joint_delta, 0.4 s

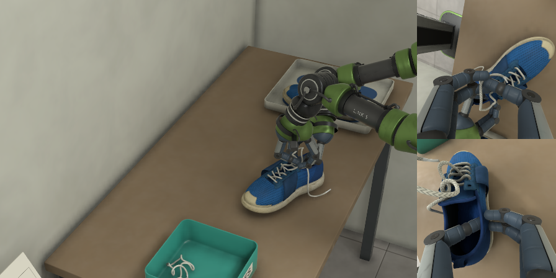R joints -11 9 57 56 -81 12, 486 16 55, 37 55 -75, 82 -57 -1, 1, tips 0 -11 128, 12 5 130, -12 9 132. L joints -20 -4 95 -18 -68 -141, 443 107 124, -18 -5 -98, 95 26 -19, 0, tips 0 4 129, 12 -4 131, -12 1 129. Torso joints 822. Base. Camera 23 1438 1213, 37 -72 -59, -89 -45 -1

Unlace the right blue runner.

R501496492499510477499t500515490i500490493m500485490 L523473558513476467500t500484487i500515490m500510493 B500500500
